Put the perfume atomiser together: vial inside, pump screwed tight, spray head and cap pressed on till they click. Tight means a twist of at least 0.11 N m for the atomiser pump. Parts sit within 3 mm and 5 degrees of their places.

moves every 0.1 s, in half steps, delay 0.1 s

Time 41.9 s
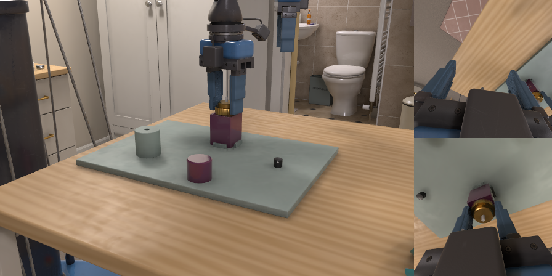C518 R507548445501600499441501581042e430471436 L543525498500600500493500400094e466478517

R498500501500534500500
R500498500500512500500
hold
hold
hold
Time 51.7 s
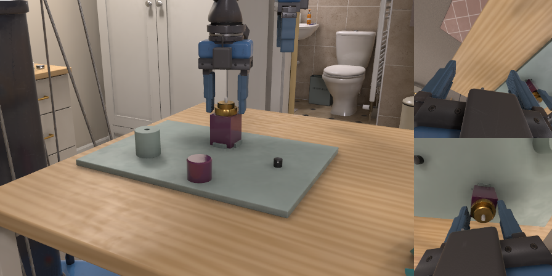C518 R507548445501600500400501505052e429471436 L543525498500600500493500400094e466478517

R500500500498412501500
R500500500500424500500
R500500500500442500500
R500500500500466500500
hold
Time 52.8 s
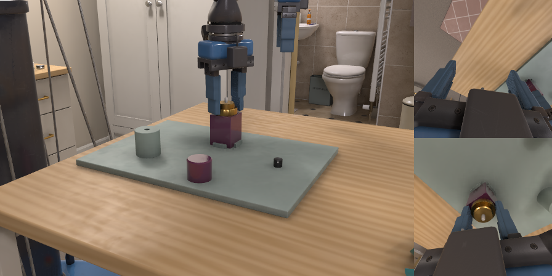C518 R507548446501600500416500446043e429471436 L543525498500600500493500400094e466478517

R500500500500500500490
R500500500500500500490
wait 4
R500500500500516500500
R500500500500532500500
R500500500500536500500
R500500500500536500500
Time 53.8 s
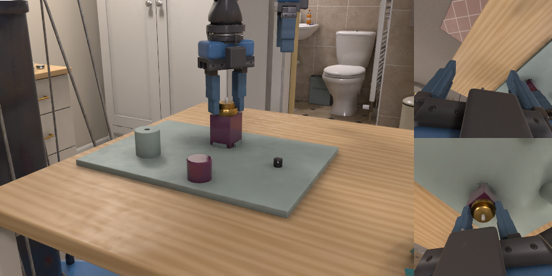C518 R507548445500600499407500462043e430471436 L543525498500600500493500400094e466478517

R500500500500528500500
R500500500500518500500
R500500500500514500500
R500500500500500500500
hold
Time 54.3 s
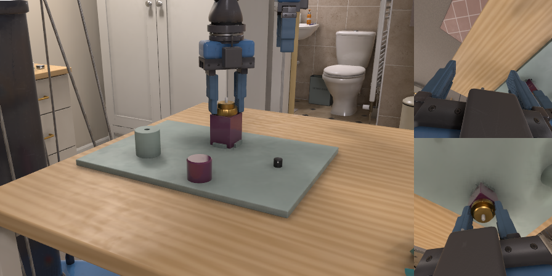C518 R507548445500600499403500475042e430471436 L543525498500600500493500400094e466478517

hold
hold
hold
R500500500500500500513
hold
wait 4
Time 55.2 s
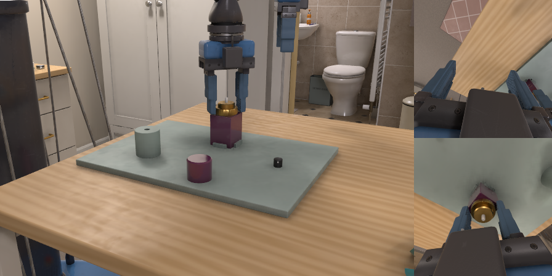C518 R507548445500600499403500475055e430471436 L543525498500600500493500400094e466478517

hold
hold
R498488501500498500500
R498476501500494500500
R500462500500484500500
R500456497500474500480
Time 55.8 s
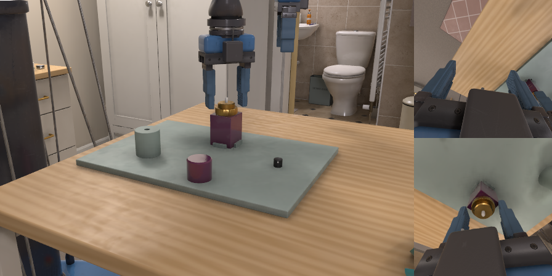C518 R507543446500600499405500469055e429471436 L543525498500600500493500400094e466478517

R506468488497464500500
R516484477492454496500
R527502462486450490500
R536518448481450487500
R548530432478450479500
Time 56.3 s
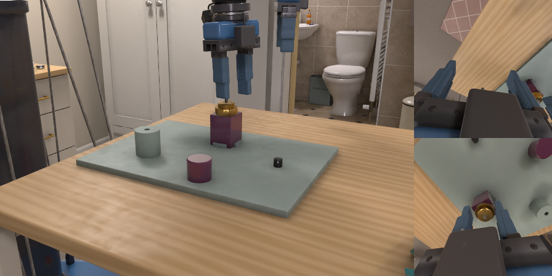C518 R513541437508599491426500432035e429471435 L543525498500600500493500400094e466478517

R555538422476450473500
R554542423479450471500
R552542432482452471500
R543540446487456475500
R531534461493462480500
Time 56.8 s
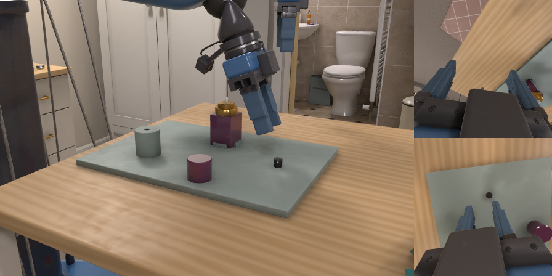C518 R527552419538591485464500407035e429471429 L543525498500600500493500400094e466478517

R520524476495476486500
R511514488497488492500
hold
hold
R500500500502500499500
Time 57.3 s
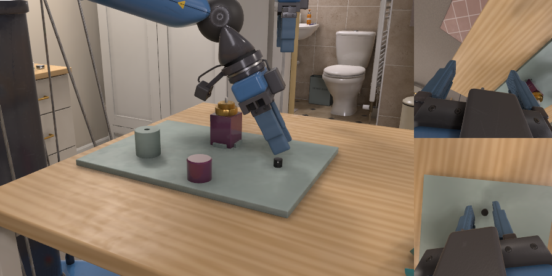C518 R530556415545588488476499403035e431471427 L543525498500600500493500400094e466478517

hold
hold
R500502500
R498506501
R497512500
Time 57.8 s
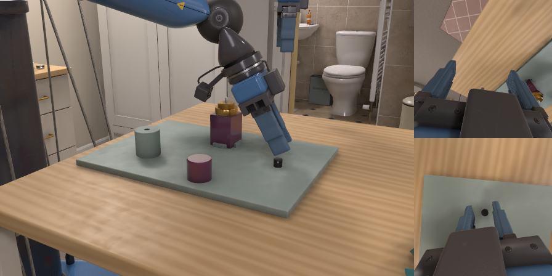C518 R530557415546588489476500403035e431470427 L543525498500600500493500400094e466478517

R497518500
R499522498
R500522500
R500514500
R498508501
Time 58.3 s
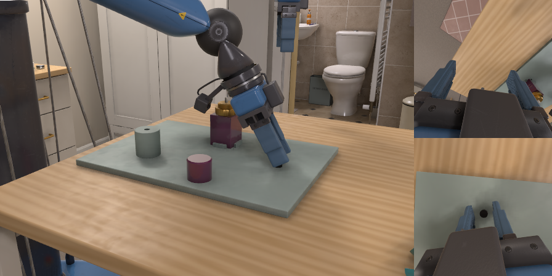C518 R530562415546588489476500403035e435468427 L543525498500600500493500400094e466478517

hold
hold
R500500500500500500465
hold
R500500500
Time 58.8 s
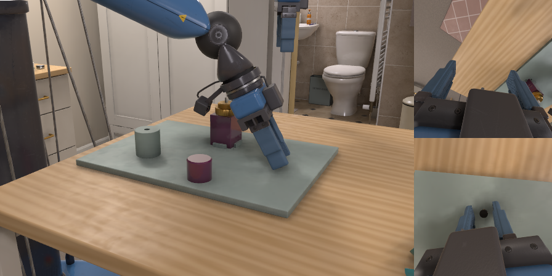C518 R530562415546588489476500403033e435468427 L543525498500600500493500400094e466478517

hold
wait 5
R500500500
hold
hold
R498490501
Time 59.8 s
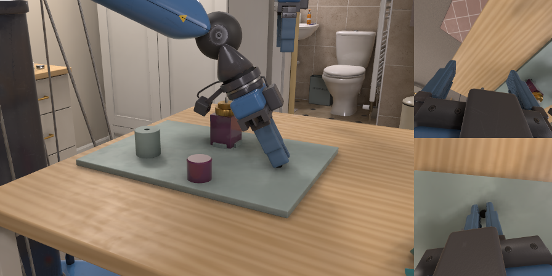C518 R530562415546588489476500403014e435468427 L543525498500600500493500400094e466478517

R498478504
R492460513
R483442524
R472430537
R466424549
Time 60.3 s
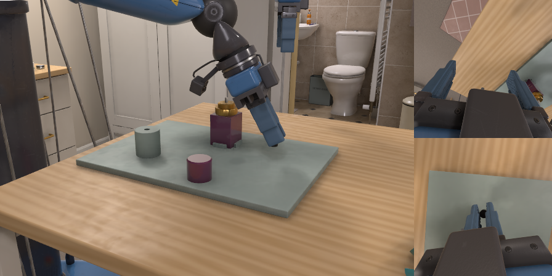C518 R526550420546588489476500403014e423474429 L543525498500600500493500400094e466478517

R458432561
R452446570
R452466570
R454484567
R462496554
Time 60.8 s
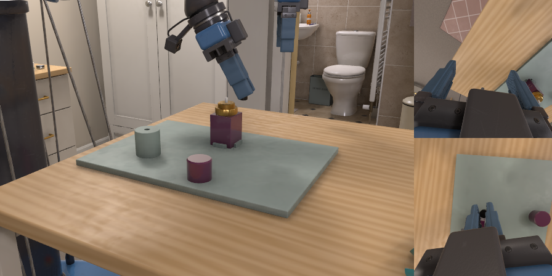C518 R513537438546588489476500403014e408479433 L543525498500600500493500400094e466478517

R471500542
R481500528
R488500518
hold
R498500504
